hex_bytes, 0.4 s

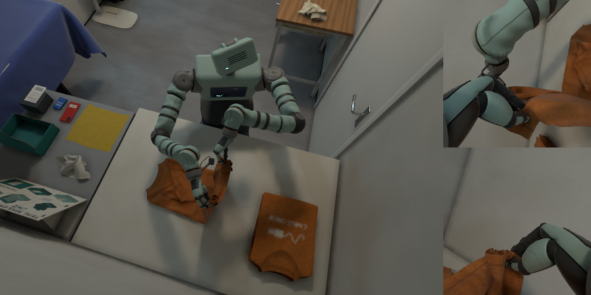R -43 1012 221, 47 71 -52, -16 -52 -84, 0, tips 13 30 105, 18 43 106, 3 42 106. L 15 1012 406, 18 87 -47, 71 22 67, 2, tips 12 -27 105, 18 -42 105, 1 -42 106. Base. Camera 1315, 1 91 42, 100 -1 0

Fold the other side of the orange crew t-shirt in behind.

B6B7C6A2B876879763FFF80080080080080080080080080058AA2B8C37917D5735FFF8008008008008008008008008007926A3716
